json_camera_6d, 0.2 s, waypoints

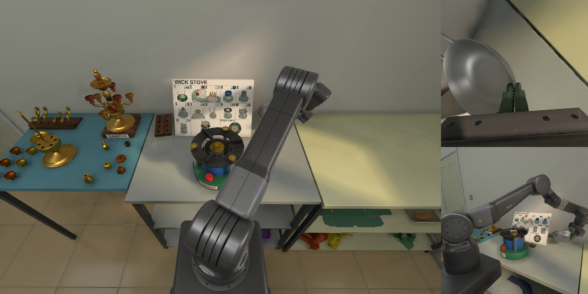R 359 -135 1052, -30 41 86, 68 73 -11, 2. Base. Head 0 48. Camera 1575, 0 -67 -75
{"arm": {"position": [0.359, -0.135, 1.052], "rotation": [0.671, -0.554, 0.492, 0.679, 0.726, -0.109], "gripper": 0.002}, "base": [0.000, 0.000, 0.000], "head": [0.001, 0.839]}

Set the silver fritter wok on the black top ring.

{"arm": {"position": [0.357, -0.138, 1.041], "rotation": [0.653, -0.565, 0.505, 0.690, 0.719, -0.088], "gripper": 0.000}, "base": [0.000, 0.000, 0.000], "head": [0.002, 0.836]}
